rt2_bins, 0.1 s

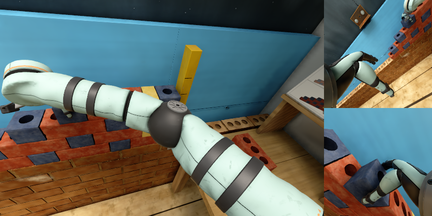R 701 76 840, 15 -18 -97, 99 -3 16, 81, tips 13 -10 103, 18 97 99, 3 92 104. L 318 458 1075, 0 0 -100, -100 0 0, 81, tips 13 10 103, 18 -89 104, 3 -90 105. Base. Head -22 23. Camera 263 -32 1190, 66 -35 -66, -35 -93 13

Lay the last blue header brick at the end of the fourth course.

0 127 127 132 128 128 128 0 128 124 127 128 129 128 128 131 127 128 128 128 128 128 128 0 128 128 128 128 128 128 128 128 128 128 128 128 128 128
